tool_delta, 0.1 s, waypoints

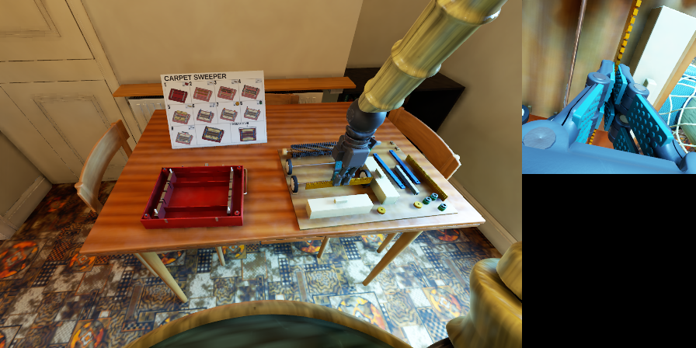R 253 500 484, -1 100 1, 13 1 -99, 2. Base. Head -8 44. Camera 1372, 0 70 71, 100 0 0

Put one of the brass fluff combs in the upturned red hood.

R470496480499500501498 B500500501 E499500
